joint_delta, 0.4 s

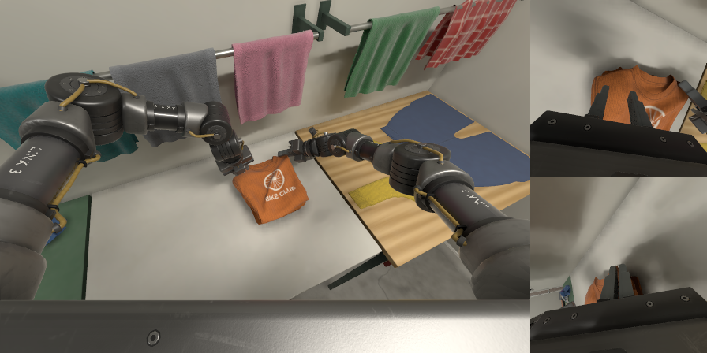R joints 65 16 -98 45 -18 25 -58, 704 -70 909, 32 74 -59, 21 -67 -72, 4. L joints 86 14 -113 89 -56 -20 10, 587 88 957, 32 -9 -94, 41 -89 22, 34. Torso joints 876. Base. Head 0 54. Camera 123 -1 1562, 58 0 -81, 0 -100 0

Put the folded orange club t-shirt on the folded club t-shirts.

R500500500500500499500497 L486376462291433606442500 B500500500
